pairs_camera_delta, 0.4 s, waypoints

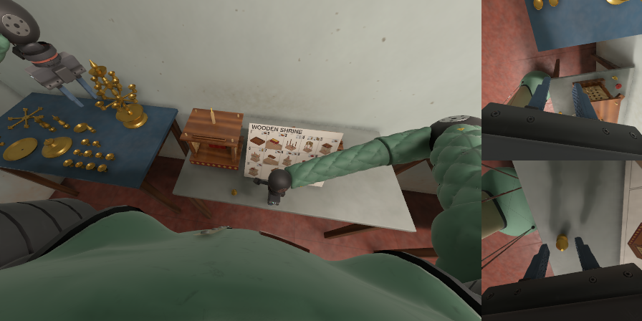R 148 184 790, 0 52 86, 15 -85 51, 46. L -526 -210 543, 0 51 86, 52 -73 44, 40. Base. Head 9 59. Camera 1591, 0 -52 -86

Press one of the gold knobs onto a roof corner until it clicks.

R: position x=+0 y=+10 z=+18 rotation rx=+0.0 ry=+0.1 rz=-0.3 | L: position x=+0 y=+0 z=+0 rotation rx=-0.3 ry=-0.6 rz=+0.3 | base forward=+0 left=+0 turn_left=+0.0
